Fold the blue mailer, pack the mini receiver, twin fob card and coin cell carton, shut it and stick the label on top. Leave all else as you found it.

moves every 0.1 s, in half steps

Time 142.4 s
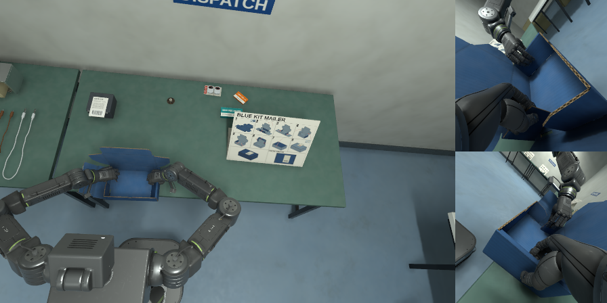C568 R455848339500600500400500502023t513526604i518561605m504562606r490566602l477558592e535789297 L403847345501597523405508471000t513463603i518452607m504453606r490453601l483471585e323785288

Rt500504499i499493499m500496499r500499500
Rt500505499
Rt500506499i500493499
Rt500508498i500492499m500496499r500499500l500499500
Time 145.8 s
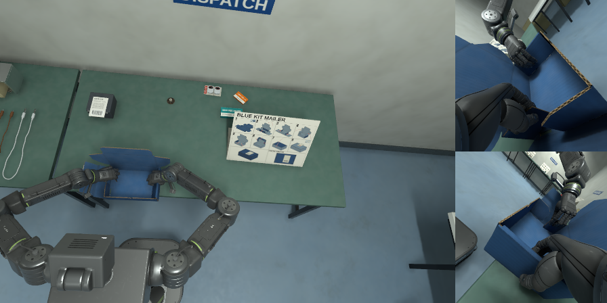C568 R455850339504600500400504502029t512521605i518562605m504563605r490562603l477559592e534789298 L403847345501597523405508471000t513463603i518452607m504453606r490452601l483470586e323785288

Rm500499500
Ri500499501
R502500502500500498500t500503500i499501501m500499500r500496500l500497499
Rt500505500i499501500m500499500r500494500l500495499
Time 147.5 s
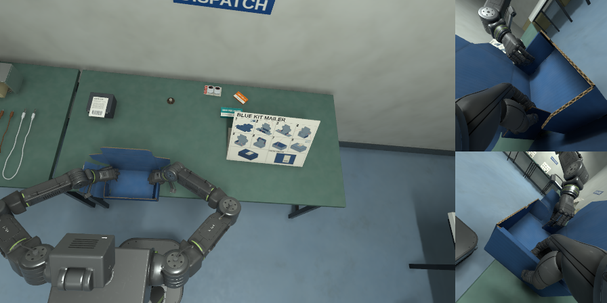C568 R456848340502600500400502502017t513529603i517557605m503558605r490557602l477557592e535789298 L403847345501597523405508471000t513463603i518452607m504453606r490452601l482470586e323785288

R502498502499500532500t502524489i500488497l500499500
R502498504499502532500r500497499
R502496504501502534500
R502498504501502532500
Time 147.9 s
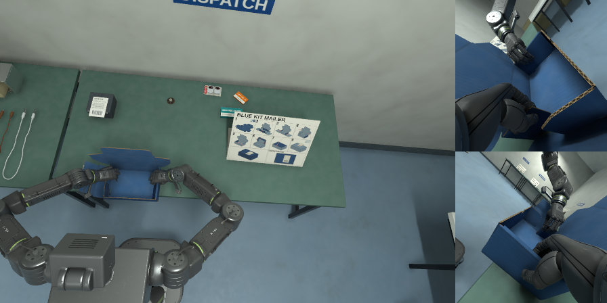C568 R456848339484599500401484502015t513529603i517557605m503557605r489557602l477556592e538792293 L403847345501597523405508471000t513463603i518452607m504453606r490452601l482470586e323785288

R500498504501500524500
R498498504500500514500
Rt501523490
Rm500495498
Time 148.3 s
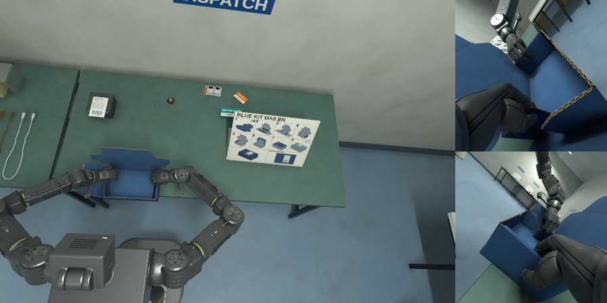C568 R456848340475597500403475502015t513529603i517556605m503557604r489557602l477557592e539794290 L403847345501597523405508471000t513463603i518452607m504453606r490452601l482470586e323785288

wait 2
Rt502528486i500486495m500494497r501496499 Lt501493497i499507497m500504498l497495503
Rt502529484l500499500 Lt499500500i500501500m500501500l500499500
Rt502532484i500483494m501491497l500498500 Lt500501500i500499500m500499500r500499500l499499500
Lt500501500i500499500m500498500r500498500l498498501
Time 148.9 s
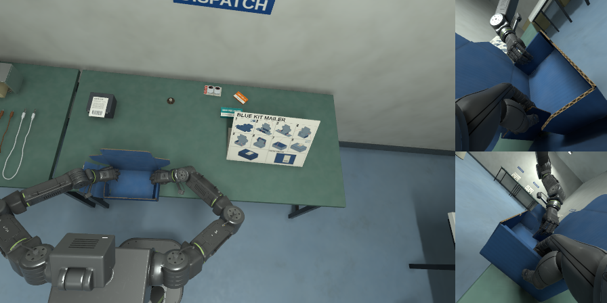C568 R456848340474597500403474502014t513530603i518556605m503557604r490557602l477557592e539794290 L403848345501597523404507472000t512464603i518451607m504452607r490453601l485472583e323785288

Rt503531484 Lt500502500i500498500m500497500r500497500l497498501
Rl500497499 Lt500503500i500498500m500497500r500496500l497497502
Lt500510500i500489499m500493499r500491501l493480508
Lt500511501i499487498m500493499r500490501l493469509
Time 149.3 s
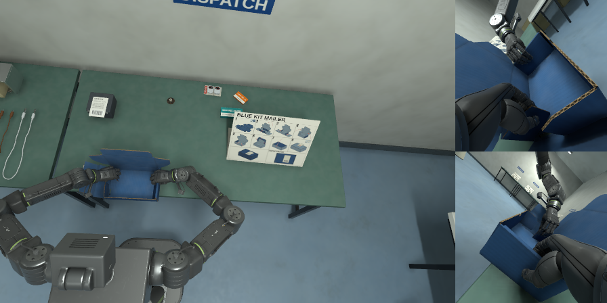C568 R456848340475597500403475502014t513530604i518556605m504557604r490557602l477556591e539794290 L403848345501598522404507472008t512468603i518446607m504448606r490447601l485471582e323785288

Li499491497r500494501l495464508
Lt500506501i499500497m500499499r500499500l499464506
R496500502 Li500507498m500504498l503463503
Li500510498m500507497
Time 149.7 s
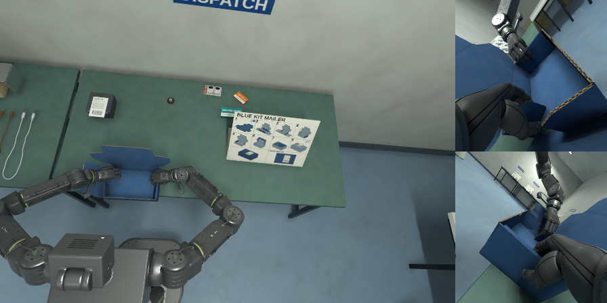C568 R456848340475597500403475502013t513529604i518555605m504556604r490556602l477555591e539794290 L402847345502597524405509470031t512478604i517431605m503436607r490439602l477459587e323785287

Li500513498m500509497r500504500l505461500
Li500516498m500511497r500505500l503461500
Li500518498m500512497r500506499l505461500
Li499519498m500513496r500507499l503459499
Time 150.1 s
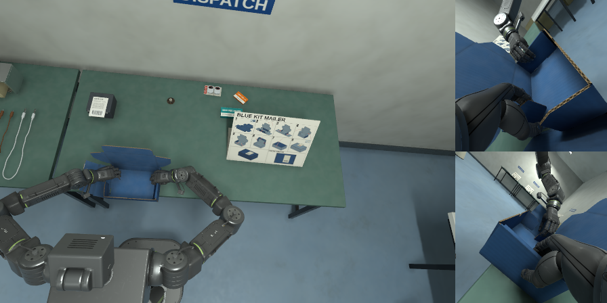C568 R456848339475597500403475502013t514529604i518555605m504555604r490555601l477555591e539794290 L402847345503597524405510469031t512478604i518433605m503436606r490438603l477456588e322785287

Rt501531483l501499500 Li499520497m500514496r500508498l504461499
Li499521496m500515495r500509498
Li499522496m501516495r500510498l504464497
Rt500532483m500494497l499500500 Li499522495m501516495r500511498
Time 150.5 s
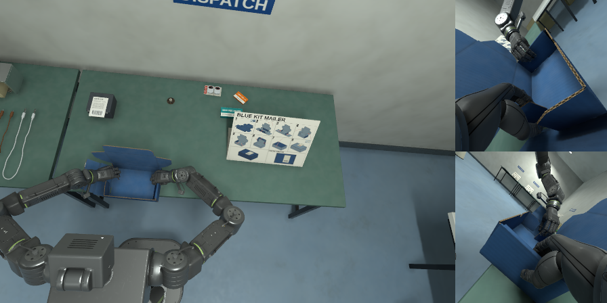C568 R457848339475597500403475503013t514528604i518554605m504554604r490555601l478554591e539794290 L402847345503597524406511469028t512478604i518437606m503438606r489439603l477453591e322785287

Li499522494m501517494r501511497l502461495
Li499521494l503463497
Li499521494m500516494r501510497l502461496
Lr501510497l500461497
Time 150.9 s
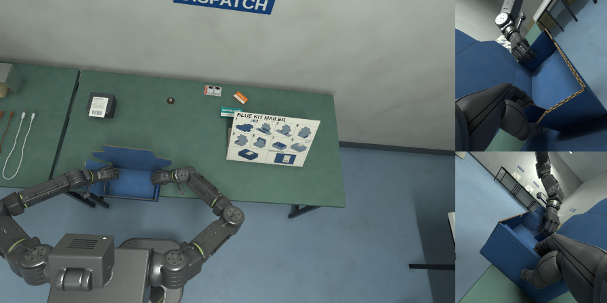C568 R457848339475597500403475503013t514528604i518554605m504554604r490555601l477554591e539794290 L402847345503597524406511468024t512478604i518442606m504442606r489442603l476455591e322785286

Li498519494m500515494l502462497
Lr501509497l501462497
Lm501513493
hold
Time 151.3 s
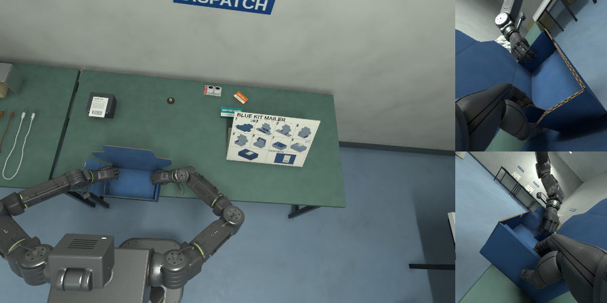C568 R457848339475597500403475503013t514528604i518554605m504554604r490554601l477554591e539794290 L402847345503597524406511469022t512478604i517444605m503444605r489443602l476456591e322785286

L510512496l502462497
L510488496i500516494r501508497l502463498
Rt498517494i499493498m500497499r500499500 L510464496i500515494m500512494
Rt499500500i500501500m500500501r500501500 L512440494
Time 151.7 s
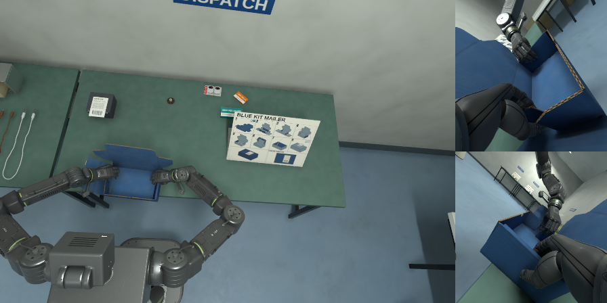C568 R457848340475597500403475503014t515528604i518554604m504554603r490554601l477554591e540794289 L401846346502598522406509468020t512478604i517447605m503445605r490443602l476455592e322784287

R492502500t499500500m500501500l500501500 L528438483490510506500t500505500i500507496m500506496r501503497l500461496
Rt499501499i500503500m500503500r500503500l500502500 L555454470486514506500t500510500i500499498m500500497r501499498l500460494
R494510498500500494500t498506498i500503500m500503500r500503500l500503500 L583478462482516507500t500514500i500490500m501495498r501492498l497457489
R492516500499500480500t498509498i500503500m500504500r500504500l500504500 L601502455478518507500i500490500m501494498r500493499l498460490
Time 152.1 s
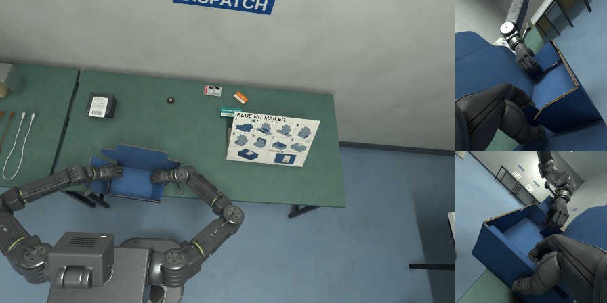C568 R456848340476597500403476503035t517508606i518556604m504556604r490556601l477556591e539794290 L406837343502598518405507470037t512487604i517437605m503437605r490435602l474446593e323782290

R488520500501500468500t496517497i500504500m500504500l500504500 L603528453476520505500i500495500m501495498r500494499l498459488
R484522500501498460500t494510499i500501500m499502501r499501501l499504501 L597554455474522505500t501503500i501500500m501499498r500497500l500463490
R488518500501500462500t498511499i499489498m499497500r499495501l499497501e473478543 L579572466476520505500i501495501m500496501r501502500l500479489e569538548
Rt503518496i499478494m500490498e483482528 L565580472478516503500i500495501m500496502r500499501l504506504
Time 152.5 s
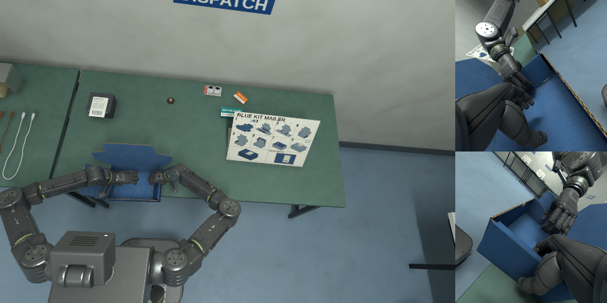C568 R455852340497600500400497503028t513516604i518555604m503558604r489557602l477558592e536791295 L423845336500600503402501480051t512494604i518430605m504430604r490428601l473407582e333788298

Rt505526492i499479492m500490497r500496500l500496500 L551576477484512502500l503514507
Rt504524492i499486494 L532560485m500499501l503515508
R500500498t504529488i499479492m500489498r500495500l500495500 L516544492496504500500l501509504
Rr500491500l500491500 L504534496l501506502
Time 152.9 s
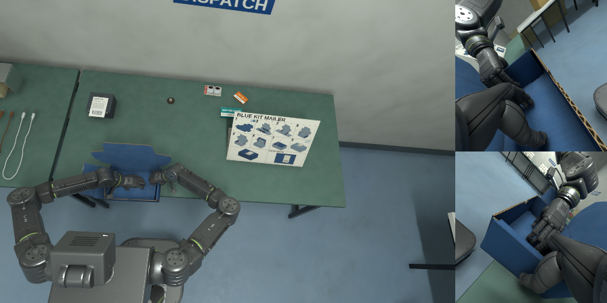C568 R455852340500600500400500503015t514522603i517549603m503550603r489552602l477554592e535790297 L428855334500600497401499484053t513494604i517428606m504428605r490427602l476422591e340793301

Ri500478491m501488497r500491500l500491500 L500532498
Rt505531486i499477490m501488496r500491500l500491500 L498532496
Rt505532486m501490497r501495498l500494500 L498536496
Ri499485494m500493499r501495498l500495500 Li501499500m500498501
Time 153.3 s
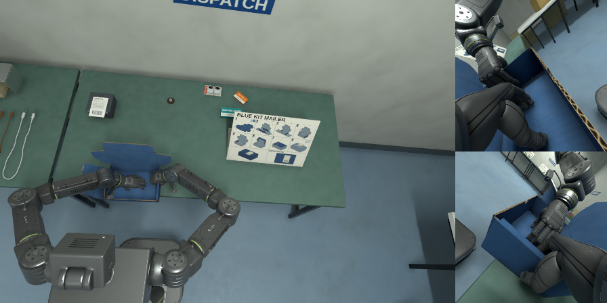C568 R456852340500600500400500503004t514525603i517541603m504542602r489543602l476544592e535790297 L429856334501600498401500484053t512495604i517430605m504430604r490427602l477426591e341794301

R496498500t506532485i499483493m500492498r501495498l501496499 Li501498500
R498494500500500504500t507532484i499483492m500492497r500498499 L494536496t500497501m500496502
R500490500500500506500 Lt500496501i501497501
R500488500500500508500 Lm499495502
